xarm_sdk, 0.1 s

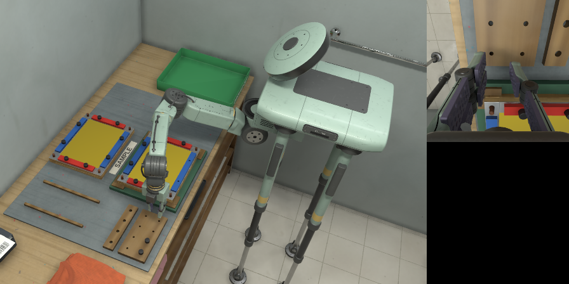R 452 479 101, 0 -1 -100, 100 0 0, 30. Base. Camera 57 1330 1457, 17 -67 -72, -94 -34 10
arm.set_servo_cartesian([452.2, 478.5, 101.2, -179.7, 0.5, 89.8])
arm.set_gripper_position(213)
base.move(0.0, 0.0, 0.0)

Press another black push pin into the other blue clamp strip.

arm.set_servo_cartesian([445.9, 539.1, 89.2, -179.7, -0.2, 89.8])
